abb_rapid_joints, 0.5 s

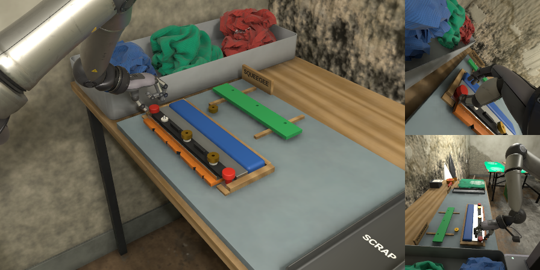R joints 120 -1 46 118 43 69 -42, 469 72 67, 33 1 -95, 95 1 33, 35, tips 12 16 104, 20 63 105, 6 63 105, -8 34 55. Torso joints 747. Base. Camera 85 -756 582, 44 69 -57, 83 -55 -3
MoveAbsJ [120.3,-0.6,45.6,117.9,43.2,69.0,-42.1], vmax, fine, tool0;
g_MoveTo 34.5;
Set_thumb [12.3,15.5,104.4];
Set_index [19.9,62.7,105.2];
Set_middle [5.7,62.7,104.9];
Set_ring [-8.3,34.1,55.0];
Set_torso [747.3];
Set_base [0.0,0.0,0.0];

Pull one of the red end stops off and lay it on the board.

MoveAbsJ [116.9,-2.2,43.6,115.8,40.5,69.3,-40.1], vmax, fine, tool0;
g_MoveTo 34.8;
Set_thumb [12.1,15.7,104.4];
Set_index [19.9,62.5,105.2];
Set_middle [5.7,62.7,104.8];
Set_ring [-8.2,34.2,55.0];
Set_base [0.0,0.1,0.0];
